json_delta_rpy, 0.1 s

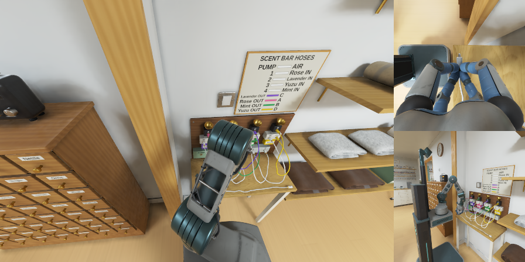R 364 69 53, 0 35 -94, 70 -67 -25, 7, tips 0 -14 157, 16 0 157, 0 12 158, -10 0 158. Base. Camera 24 154 809, 75 -8 -66, -11 -99 0

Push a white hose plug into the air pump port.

{"arm": {"grip": 0.00}}
